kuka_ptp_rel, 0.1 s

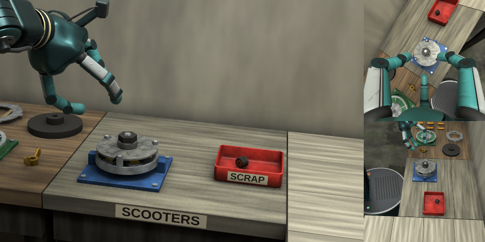R joints 67 -9 115 50 -49 105, 315 -357 160, 35 -53 -77, -86 14 -48, 64, tips 0 -40 152, 35 20 152, -35 20 152. Torso joints 793. Base. Camera -639 -407 489, 93 -9 -37, -8 -100 5

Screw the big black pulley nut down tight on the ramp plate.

PTP_REL {A1 0.09, A2 -0.07, A3 0.14, A4 0.05, A5 -0.09, A6 -0.04}
GRIP(64.4)
